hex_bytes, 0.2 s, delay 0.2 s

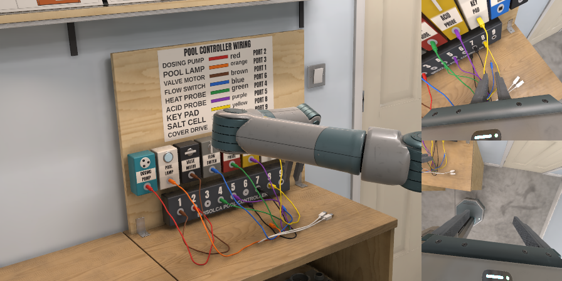R 765 223 1730, 0 100 0, 85 0 53, 128. L 225 633 1667, -9 87 49, 98 0 19, 21. Base. Camera 783, -2 29 96, 100 5 0

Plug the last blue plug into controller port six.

8008008008008008000007D37F992D800800800FFF800800800
